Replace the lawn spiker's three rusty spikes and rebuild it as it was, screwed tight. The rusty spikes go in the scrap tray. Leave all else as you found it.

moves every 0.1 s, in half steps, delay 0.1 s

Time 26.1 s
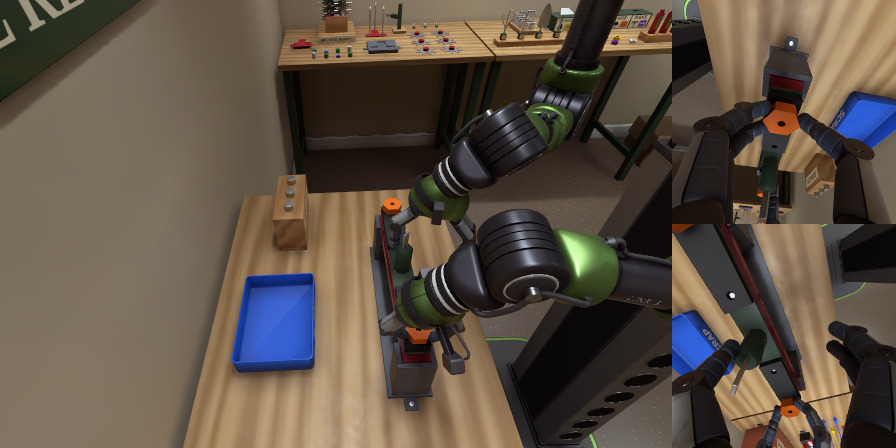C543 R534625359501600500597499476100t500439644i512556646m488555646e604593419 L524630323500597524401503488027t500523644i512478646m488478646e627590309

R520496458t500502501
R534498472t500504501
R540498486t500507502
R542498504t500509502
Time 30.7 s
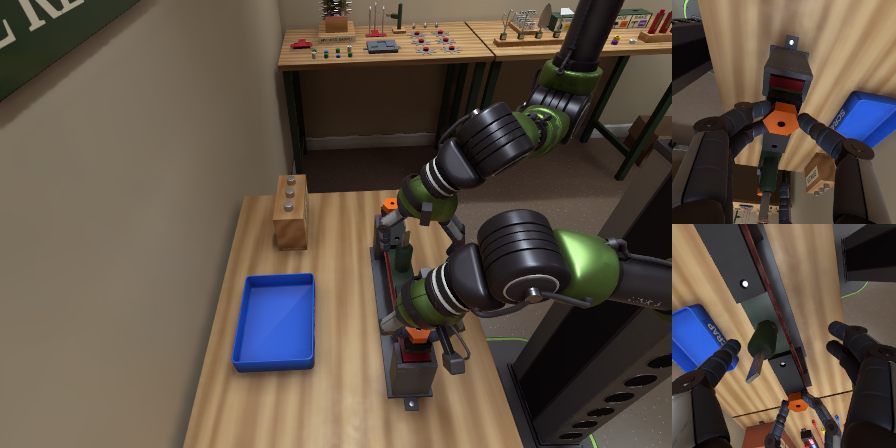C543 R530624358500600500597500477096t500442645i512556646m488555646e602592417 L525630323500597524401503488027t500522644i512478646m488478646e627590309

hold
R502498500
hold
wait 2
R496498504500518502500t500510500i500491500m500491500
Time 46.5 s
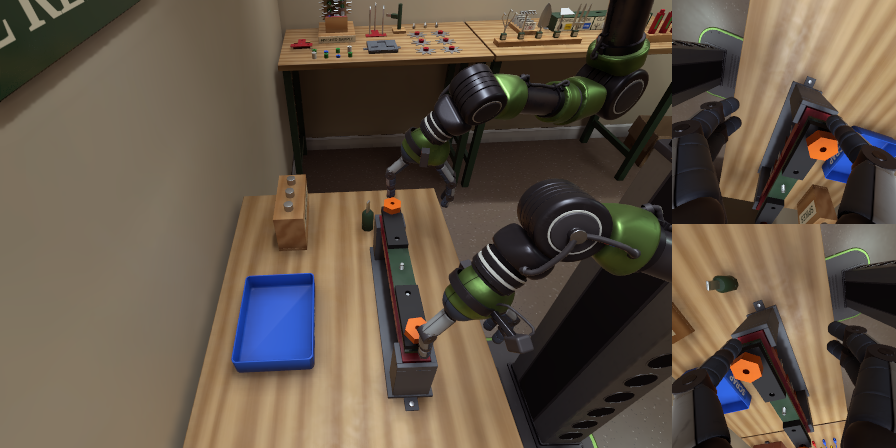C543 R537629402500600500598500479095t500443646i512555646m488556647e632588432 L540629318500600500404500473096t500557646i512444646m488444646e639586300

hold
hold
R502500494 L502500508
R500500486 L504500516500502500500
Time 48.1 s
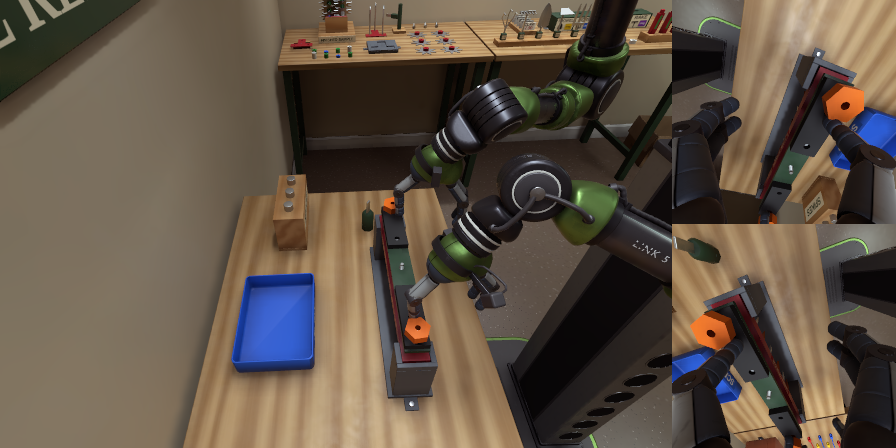C543 R541629388500600500598500479092t500446645i512555646m488556647e624589435 L536629333500600500403500474092t500553646i512444646m488444646e629589297

R509498550 L493498444t500508499
R493498548t500497500 L511498444
R476500538t500495500 L528500454
R464498528t500494499 L540500468t500497500
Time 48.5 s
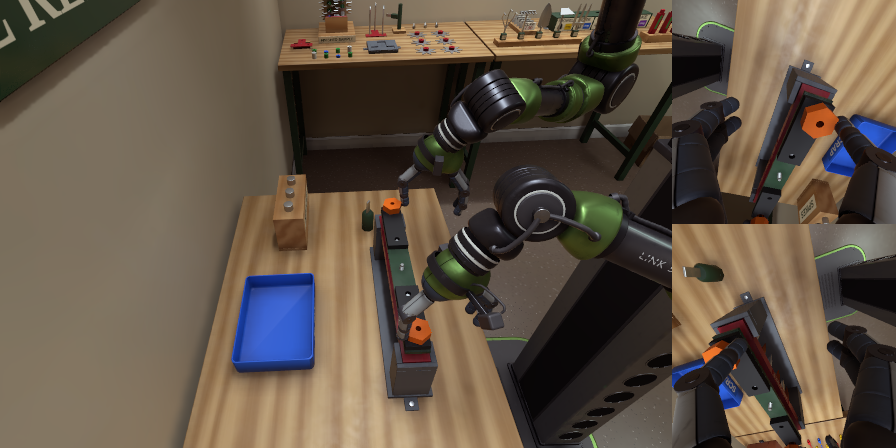C543 R542629396500600500598500479090t500448646i512555646m488556647e631587437 L535629324500600500403500474103t500564644i512444646m488444646e631589300

R456498508t500495499 L548500489t500494501
R454498489t500493499 L548500507t500492501
R460498470t500493499 L540498528t500489502
R471498454t500495499 L527498544t500487502
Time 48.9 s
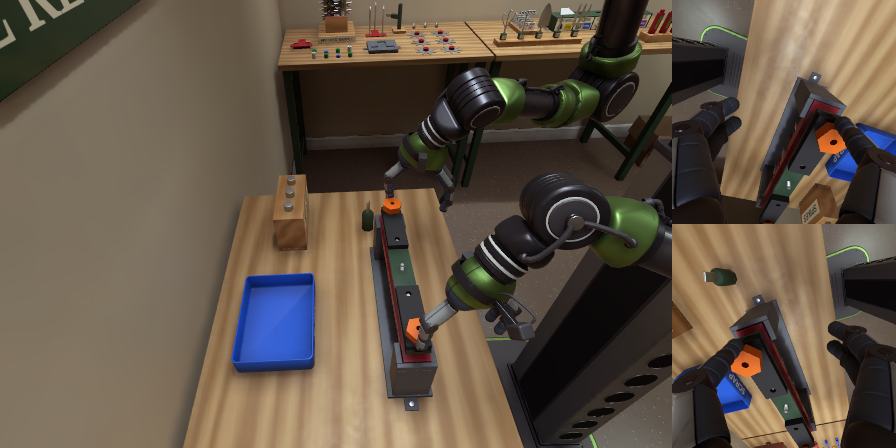C543 R535629398501600501597500477096t500442645i512555646m488556647e629589432 L542629322500600499404500472104t500565644i512444646m488444646e638586297

R493498448 L509498556t500488502
R511500452t500503501 L491500564t500490502
R528500462t500505501 L471502552t500497501
R540500474t500506501 L460500536t500501500
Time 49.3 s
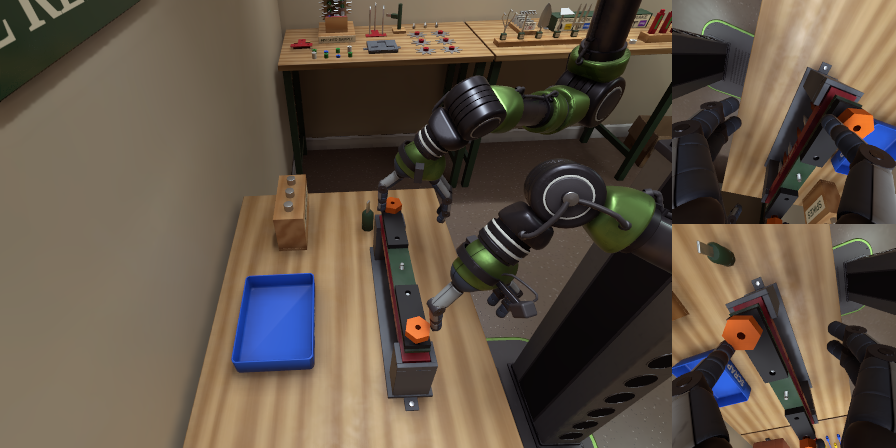C543 R533628389500600500598500478102t500437644i512555646m488556647e622590431 L544629330500600500404500472089t500551646i512444646m488444646e635586292

R548498493t500508501 L456498512t500505499
R552498509 L458498490t500506499
R546500529t500509502 L466498470t500508499
R533500546 L476498458t500509499
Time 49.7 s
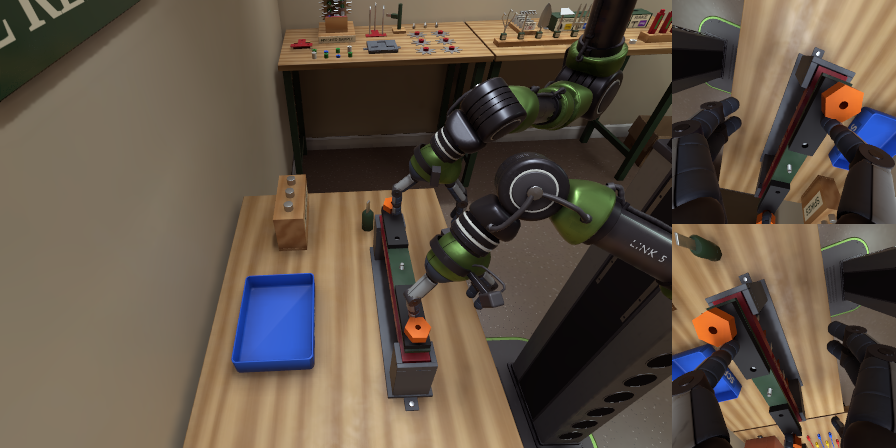C543 R540628387500600500598500480095t500443645i512555646m488556647e624589435 L536629332501600501404501474090t500551646i512444646m488444646e628589297

R516500544 L490498458t500508499
R504498530500502500500t500499500 L500498466t500504499
R498500518t500497499 L506498474t500501500
R496500514t500496499 L510500476
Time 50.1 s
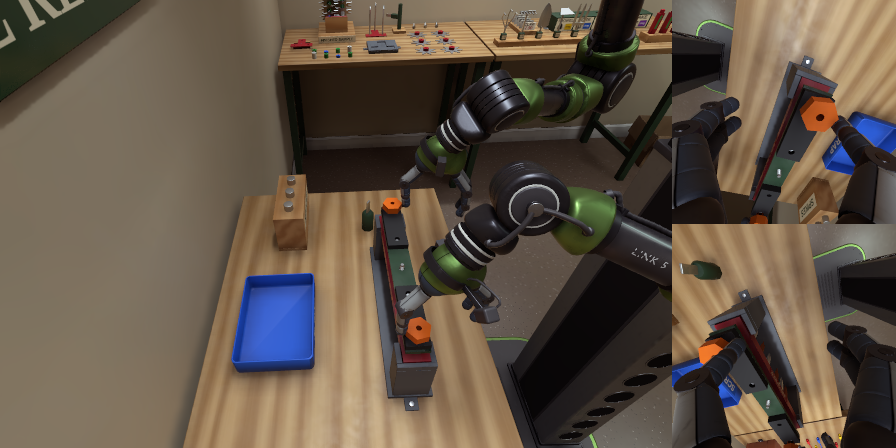C543 R543628394500600500598500479091t500447646i512555646m488556647e630587438 L534628327500600500403500474100t500562644i512444646m488444646e629589300

R494498516t500496499 L512500478t500497501
R492498516t500496499 L514500480t500496501
R480498518t500495499 L524498482t500494501
R466498516 L536498482t500494501
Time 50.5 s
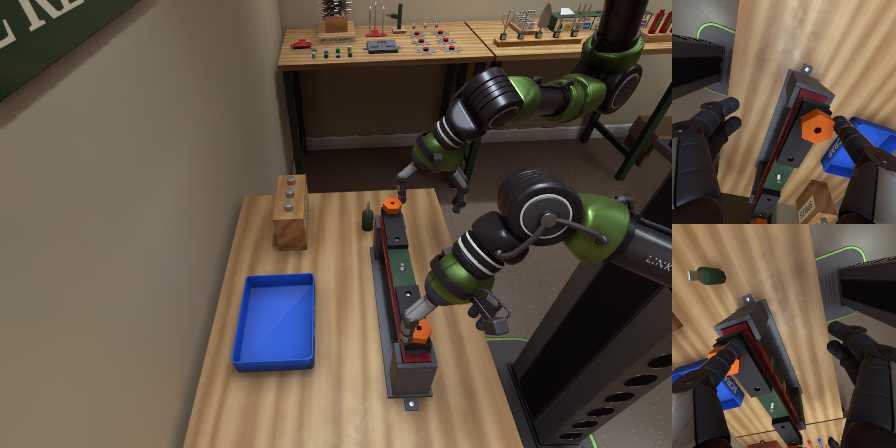C543 R542628397500600500598500479093t500446646i512555646m488556647e632587436 L535628323500600500404500473101t500562645i512444646m488444646e632588300

R456498505t500494500 L546500495t500493501
R454498487 L548500509t500491501
R462498470t500494499 L542500530t500490502
R473498456 L529498546t500490502
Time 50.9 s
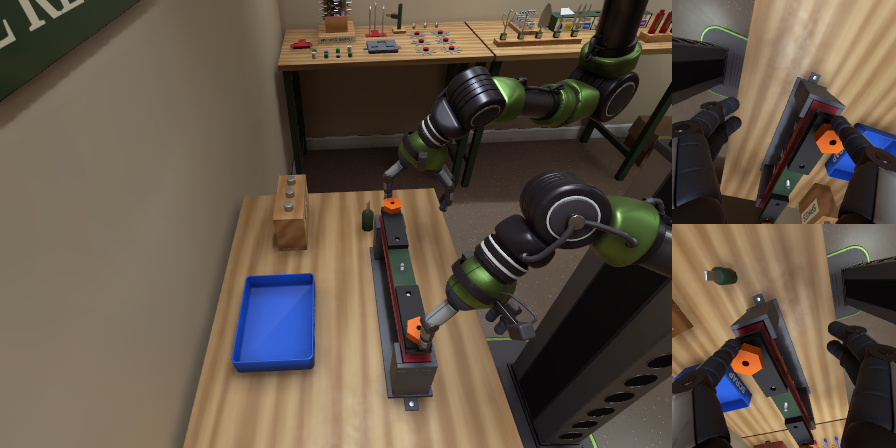C543 R535628398500600500598500478098t500440645i512555646m488556647e629589432 L542628322500600499404500472100t500561645i512444646m488444646e638586298

R493500450t500501500 L509498558t500491502
R511500452t500504501 L489500560
R526500460t500506501 L471500546t500499500
R540500472t500507501 L462500530t500504499
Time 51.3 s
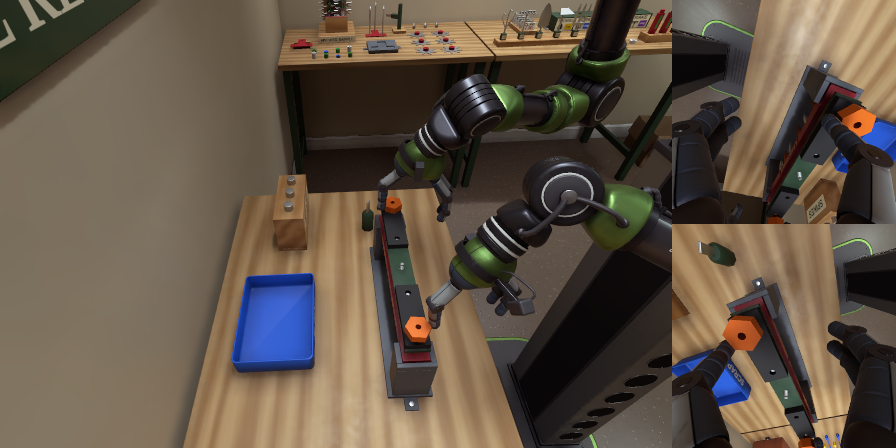C543 R533628390500600500598500478102t500436644i512555646m488556647e622590431 L544628329500600500404500472090t500552647i512444646m488444646e635586293

R548500491t500508501 L458498508t500506499
R552498509t500508502 L458498490t500508499
R544498530t500508502 L466498470t500509498
R531500546t500505501 L476498456t500510498
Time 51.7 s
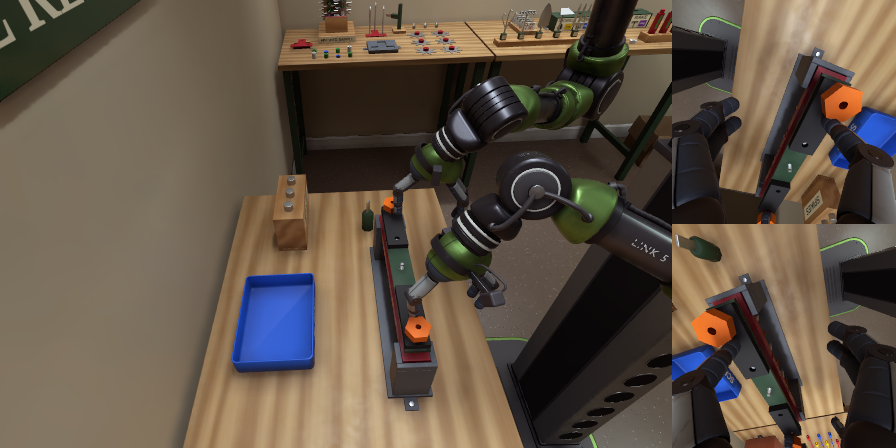C543 R541628387500600500598500480095t500444646i512555646m488556647e624589435 L536628332500600501403501474090t500552646i512444646m488444646e628589297

R509500552 L495498446t500508498
R491500550t500499500 L511498446t500504499
R474498540t500497500 L528500454t500500501
R466498530t500494499 L540500464t500497501
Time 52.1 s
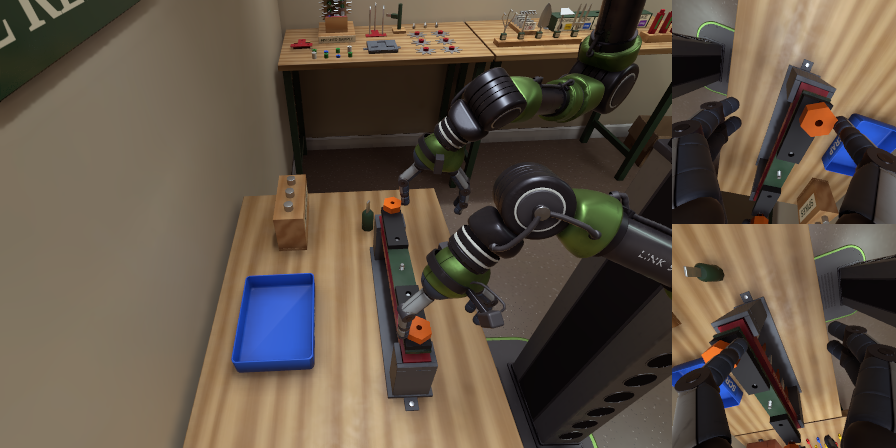C543 R542628396500600500598500479088t500450647i512555646m488556647e631587437 L535628325500600500403501474102t500564644i512444646m488444646e630589300

R470498526t500492499 L534500470t500495501
R482498524t500491499 L520500472500498500500t500493501
R492498520t500492499 L508498480t500492502
R500500510t500497499
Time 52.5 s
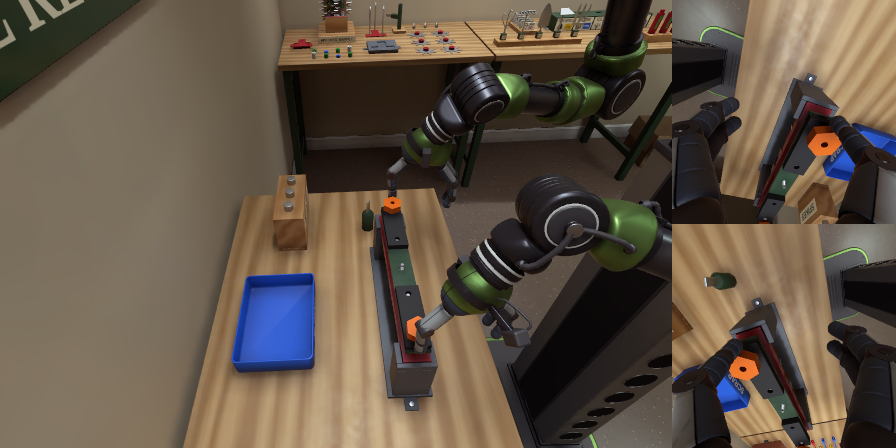C543 R538628400500600500598500479094t500444646i512555646m488556647e631588433 L539628320500600500404500473100t500561644i512444646m488444646e638586300

Rt500501500 Lt500498500
R502500500
Lt500501500
hold
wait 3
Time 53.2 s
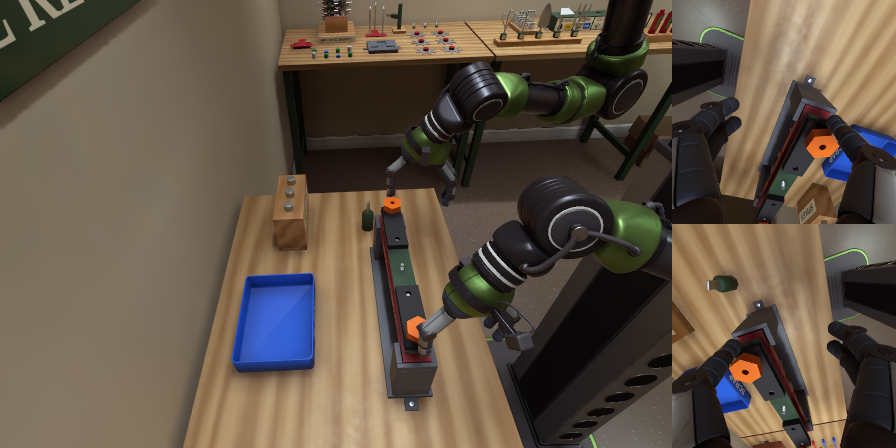C543 R537628402500600500598500479096t500443646i512555646m488556647e632588432 L540628318500600500404500473096t500557646i512444646m488444646e638586300

hold
L500500500
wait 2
R500500494 L500502506
R496502486 L502504514
R484502478 L514502522
R472500472 L528500528
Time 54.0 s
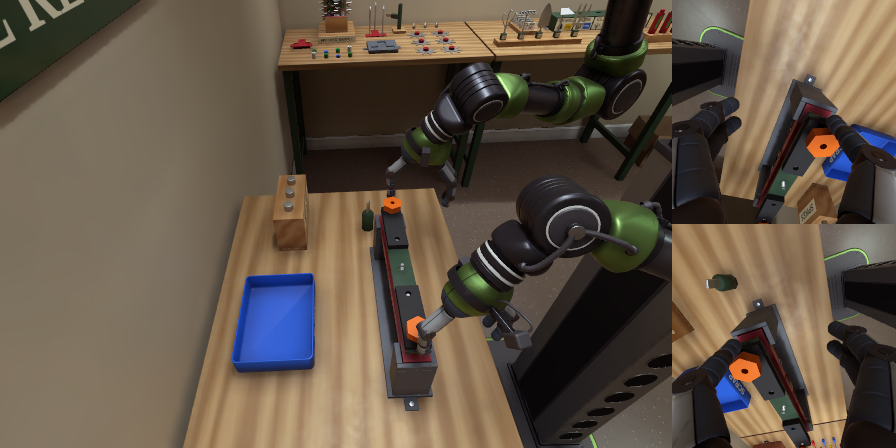C543 R537628401500600500598500479096t500443646i512555646m488556647e631588432 L539628319500600500404500473096t500557646i512444646m488444646e638586300

R468500464 L532500536
R474498458 L525500544
R491498452 L509498554t500497500
R509500452t500504500 L493498556500504500500
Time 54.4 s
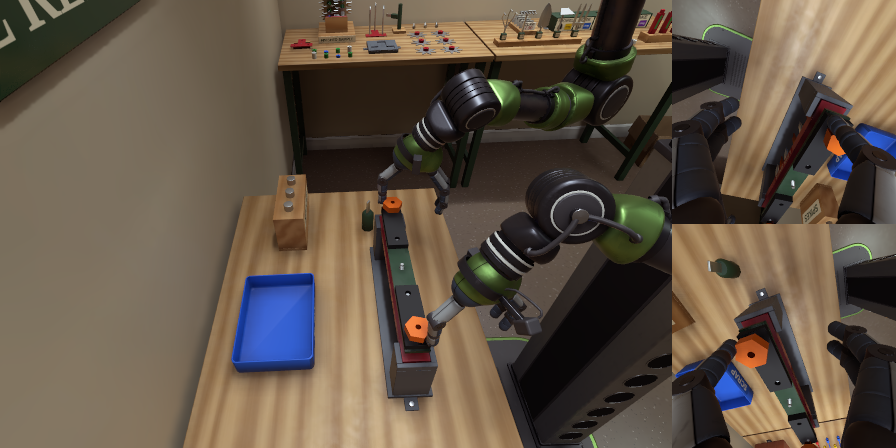C543 R532628395500600500598500478099t500440645i512555646m488556647e624590430 L544629324500600500404500471095t500557646i512444646m488444646e639585295

R524500460 L475498548
R536500470t500506501 L464498536t500504499
R546500487t500506501 L456498518t500505499
R550500503t500507501 L454498497t500507499
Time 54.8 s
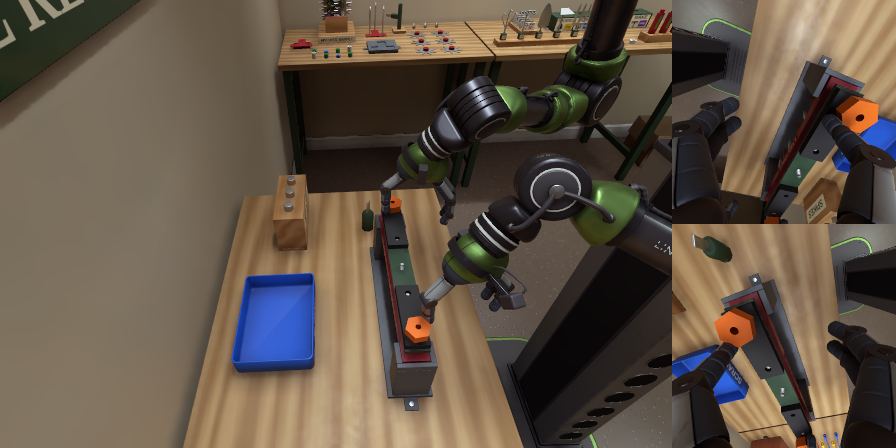C543 R535628388500600500598500479099t500440645i512555646m488556647e621590432 L541629332500600499404500472091t500552646i512444646m488444646e631588294

R546500523t500507501 L460498478t500508499
R538500538 L468498464t500508499
R521500550 L485498452t500507499
R503500552t500498500 L501498448
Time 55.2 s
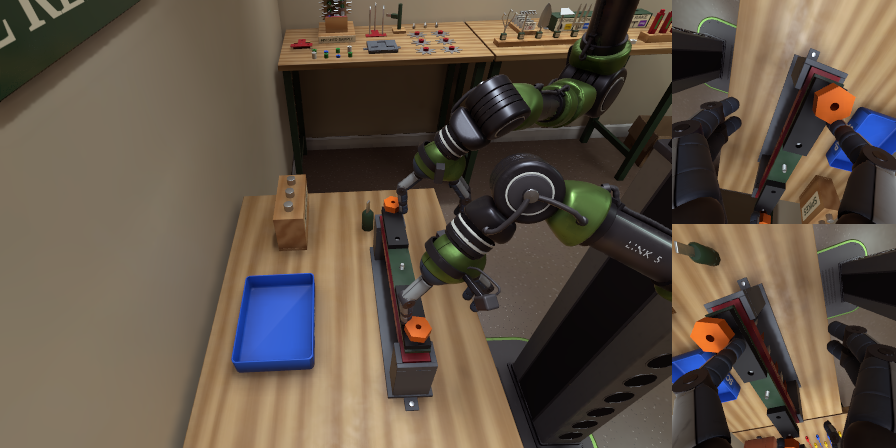C543 R541628388500600500598500480091t500448646i512555646m488556647e627588437 L535629332501600500404501474095t500557645i512444646m488444646e627589299

R485500546t500496500 L519498452
R472498538t500494499 L532500460t500498501
R462498522t500492499 L542500476t500496501
R454498505t500491499 L546500493t500494501
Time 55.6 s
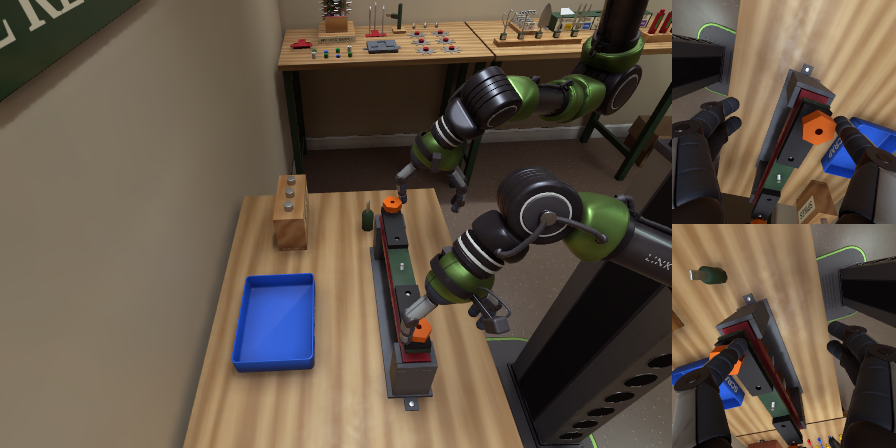C543 R541628397500600500598500479089t500450646i512555646m488556647e632587435 L536628323500600500404500473102t500564644i512444646m488444646e633588300

R456498486t500491499 L544500512t500492501
R462498468t500492499 L538500530t500491502
R477498454 L524500544t500491502
R493500448 L505500552
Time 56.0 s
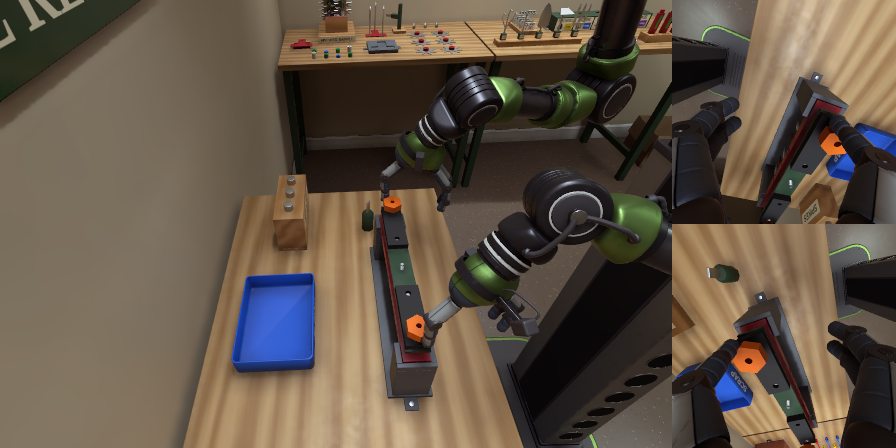C543 R534628397500600500598500478099t500439645i512555646m488556647e626589431 L543628323500600499404500471098t500559645i512444646m488444646e639585296

R511500452t500502500 L487498550
R522500458t500505501 L477498544t500501499
R524500460t500506501 L480498540t500503499
R514500466500498500500t500507501 L482498536t500505499
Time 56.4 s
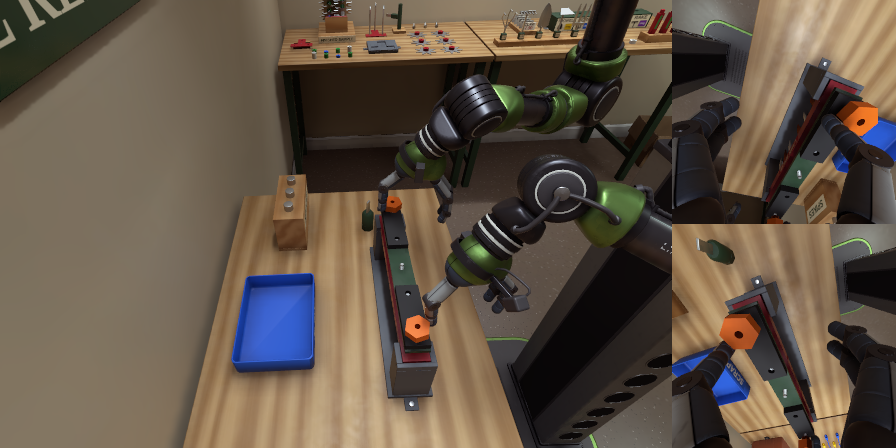C543 R533628388500600500598500478102t500437644i512555646m488556647e621590431 L542628332500600499404500473091t500552646i512444646m488444646e633587293

R482498490t500507501 L464500520
R454498521t500503500 L440500497
R451498551t500501500 L435500453
R467500566t500499500 L447498423
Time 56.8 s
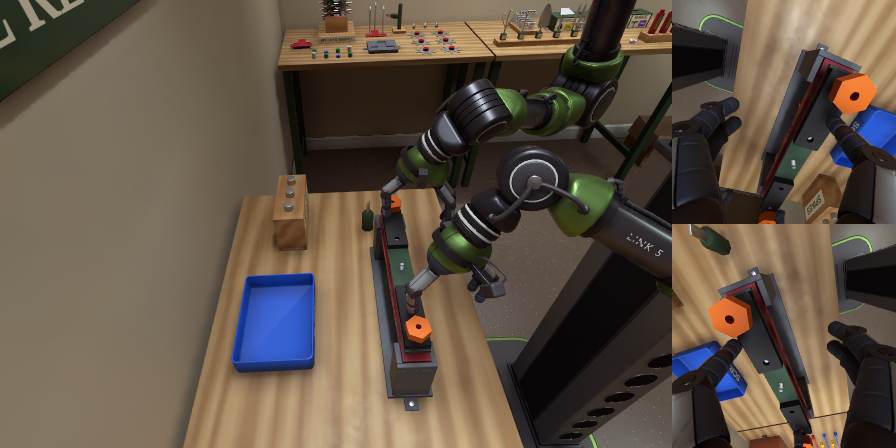C543 R532628386500600500598500479095t500444645i512555646m488556647e618591429 L536628335500600500404500473095t500556645i512444646m488444646e626590298

R487500552 L473498430
hold
R504498508 L502498488
hold
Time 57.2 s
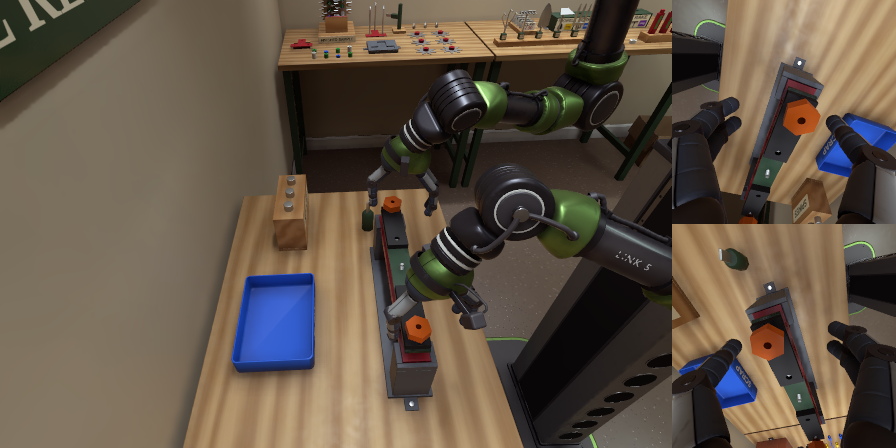C543 R527628395500600500598500479095t500443645i512555646m488556647e621591428 L529628325501600500404501473095t500557645i512444646m488444646e626590303

hold
L500500500
hold
hold
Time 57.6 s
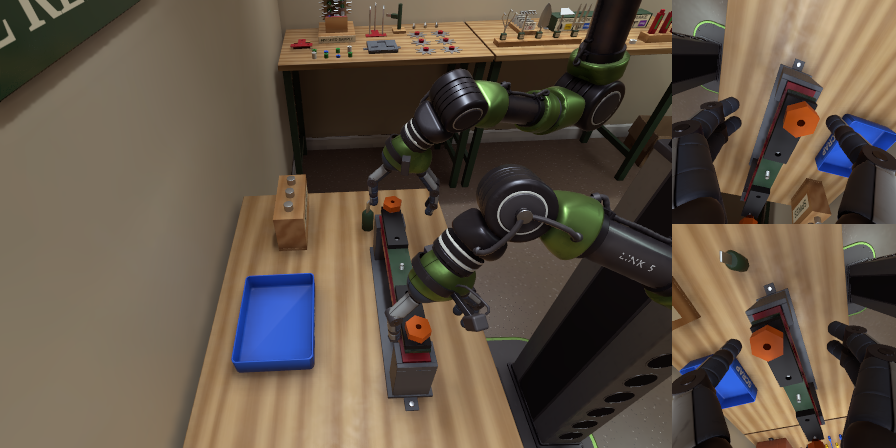C543 R528628395500600500598500479095t500443645i512555646m488556647e621591428 L529628324500600500404500473095t500557645i512444646m488444646e626590303

hold
hold
hold
R496500502500502500500t500509500i500491500m500491500 L496500498500504500500t500491500i500509500m500509500
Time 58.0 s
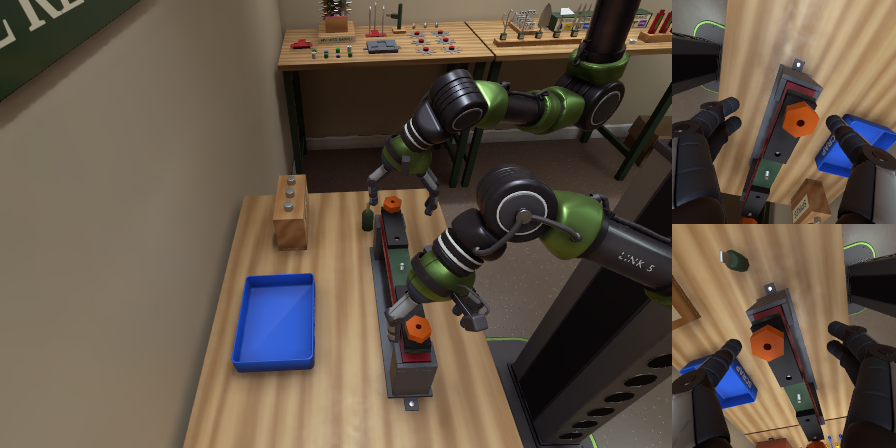C543 R528628395500600500598500479095t500443645i512555646m488556647e621591428 L529628324500600500404500473095t500557645i512444646m488444646e626590303

R490500504500504500500t500512500i500487500m500488500 L490500498500508502500t500488500i500512500m500513500
R486500504500506500500t500512500i500487500m500488500 L484500496500510502500t500488500i500512500m500513500
R484500504500508500500t500512500i500488500m500488500 L484498496500510502500t500488500i500512500m500513500
R484500504500508500500t500512500i500488500m500488500 L484498496500512500500t500488500i500512500m500512500
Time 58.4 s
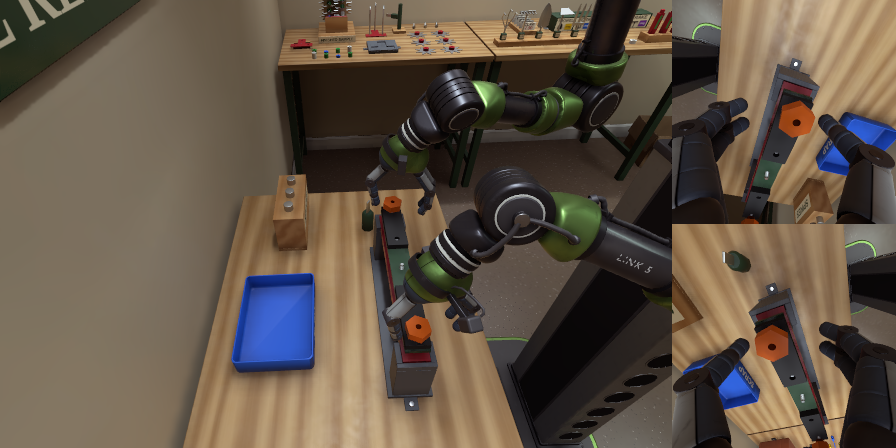C543 R526628395500600500597500477074t500454645i512544646m488546647e619591427 L528628324500600500403500476074t500546645i512454646m488455646e625590303

R484500504500508500500t500512500i500488500m500488500 L486498496500512500500t500488500i500512500m500512500
R490500502500506500500t500512500i500488500m500488500 L490500498500512500500t500488500i500512500m500512500
R496500502500506500500t500512500i500488500m500488500 L496500500502510500500t500488500i500512500m500512500
R502498500t500505500i500497500m500496500 L500500500500508500500t500496500i500504500m500503500
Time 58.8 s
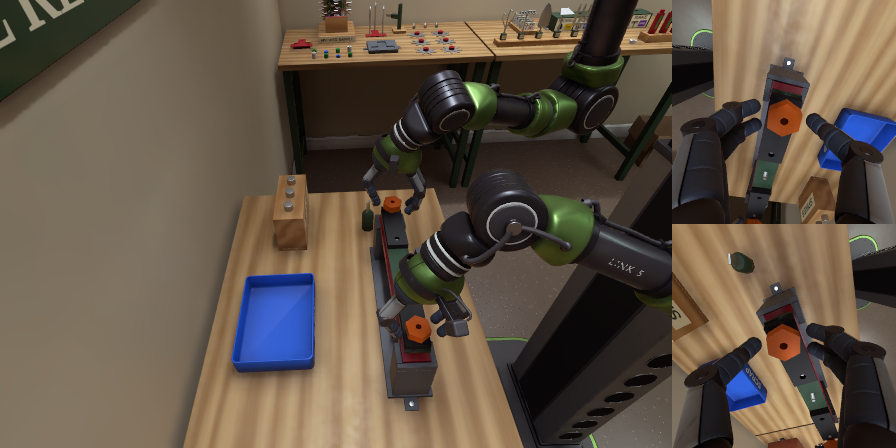C543 R523628396500600500596500473046t500468646i512531647m488532647e617592425 L525628323500600500401500483046t500532646i512468647m488469646e624591305

Rt500509498i500493499m500493499 L504498500t500491498i500507499m500506499
Rt500520492i500484495m500484495 Lt500481493i500515496m500515496
Rt500530486i500475491m500476491 Lt500471487i500523492m500524492
Rt500530485i500475490m500475490 Lt500476489i500520493m500521493
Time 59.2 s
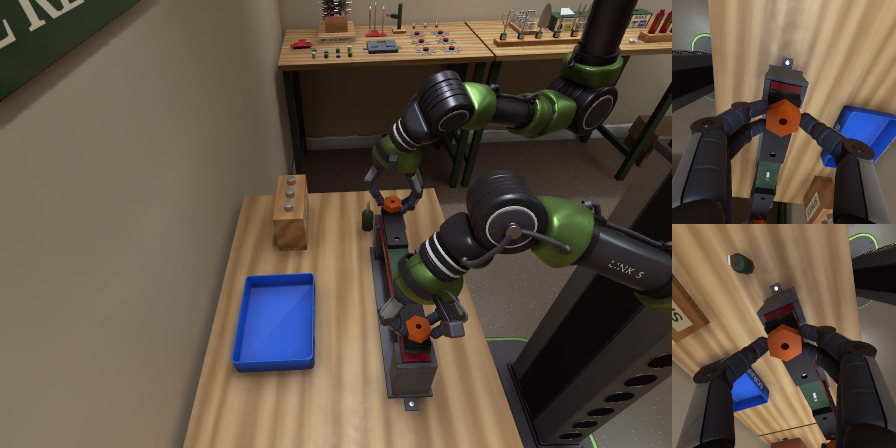C543 R523628396500600500596500471030t500477644i512524646m488524646e616592425 L525628323500600500401500487030t500522644i512476646m488476646e624591305

R502500500500496500500t500529486i500474490 L502500500500494500500t500474489i500523492m500523492
R502498500500476500500m500475491 L502500500500464500500
R502498500500454502500t500528487 L502498500500432500500t500474488i500524491m500524491
R502498500500438502500 L502498498500408502500t500473488
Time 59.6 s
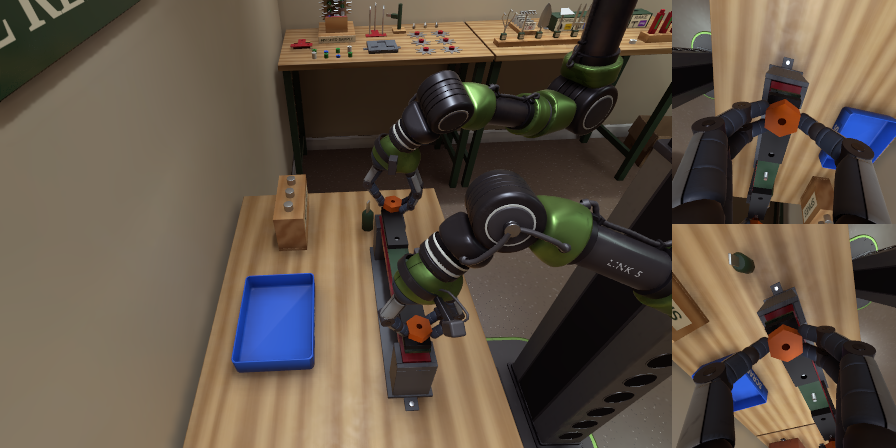C543 R523628396501600500597499475028t500479643i512523646m488524646e617592425 L525628323500600500402500481027t500521643i512476646m488477646e623591305

R502498500500434502500 L502498498500398502500t500472486i500525490m500525490
R502496500498452500500 L504498500500396500500
R502494500 L504498500500396500500t500472487
L504498500500396500500
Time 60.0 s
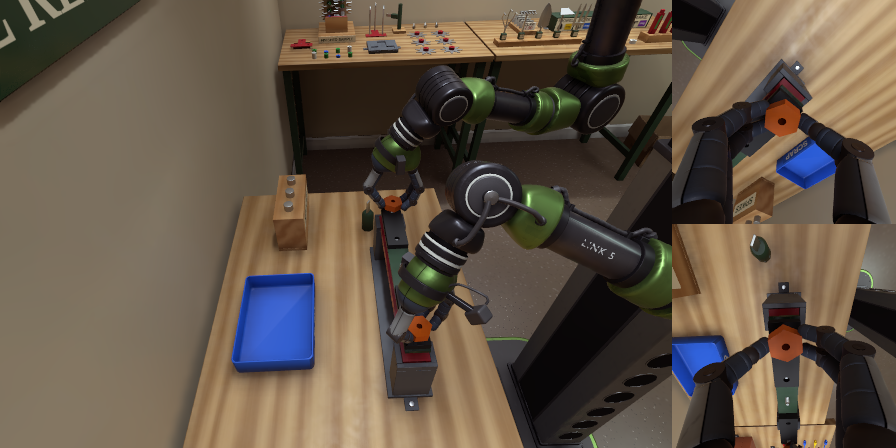C543 R523628396500600500599500511028t500479643i512523646m488524646e620591425 L525628323500600500429500430027t500521643i512476646m488477646e616592306

L502496500498402500500
L502494500498432500500
L502494502
L504496500500488498500
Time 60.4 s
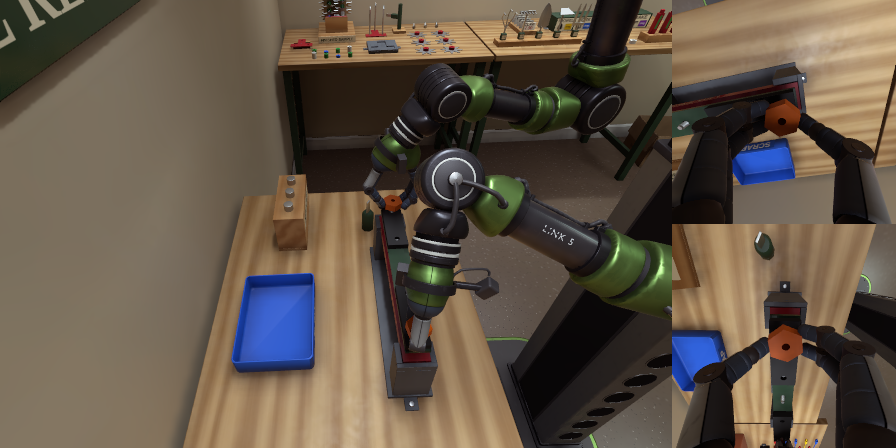C543 R523628396500600500599500514028t500479643i512523646m488524646e620591425 L525628323499600500474500404027t500521643i512476646m488478646e607593309

hold
L502498500
hold
hold
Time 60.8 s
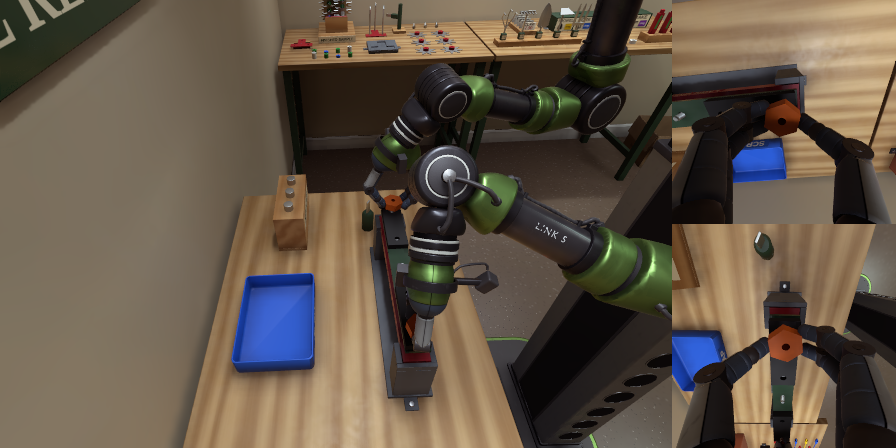C543 R523628396500600499599500514028t500479643i512523646m488524646e620591425 L525628323500600500483500401027t500521643i512476646m488478646e605593309

R516486500500506500500 L504488500500508502500
R534476500500514500500 L512480500500516502500
R568478503500522500500 L540478502500524502500
R598492505502530500500 L572486503500526500500
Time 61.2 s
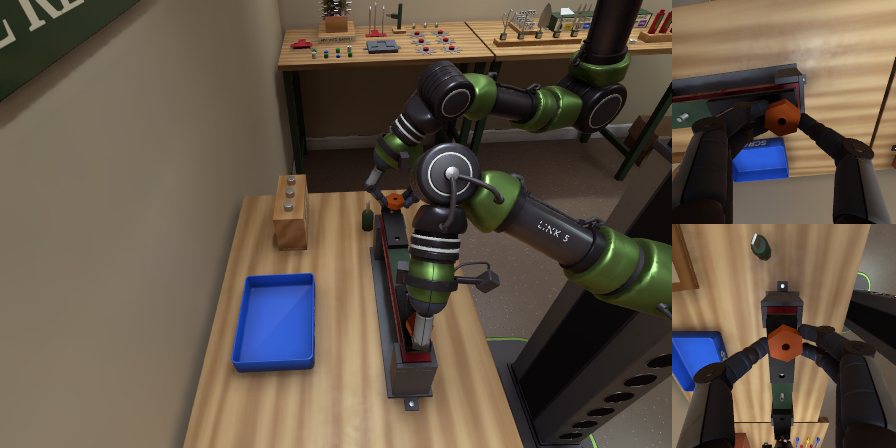C543 R524627396501600499599500512028t500479643i512523646m488524646e621591426 L525627323500600500481500402027t500521643i512476646m488478646e606593309

R612516505502536500500 L598496503500534500500
R608542505500540500500 L608508503500540500500t500473488
R578576505500540500500 L596530503500544500500
R546606503500540500500 L574554503500544498500
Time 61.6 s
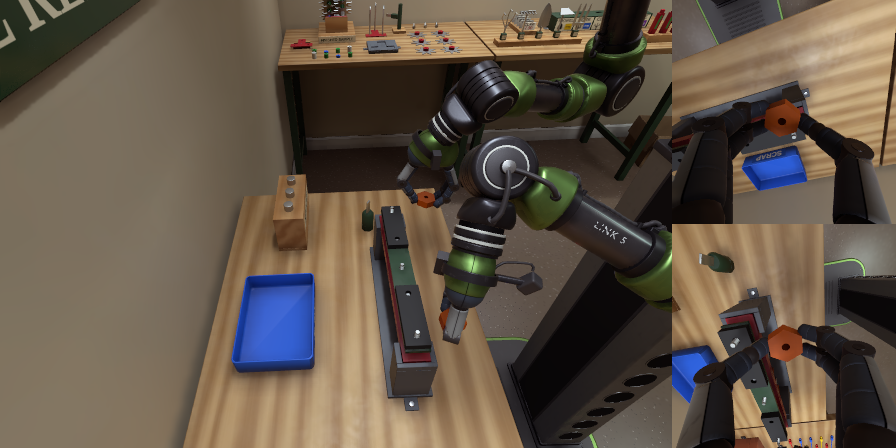C543 R542628397500600500600500491028t500479643i512523646m488524646e634586436 L539625324499600499461499408027t500521643i512476646m488478646e621591302

R518624500500538500500 L546582501502544498500
R504628500500536500500 L524602498502544498500
R500622500500534500500 L510618500502544500500
R500608500500530500500 L504622500500544500500
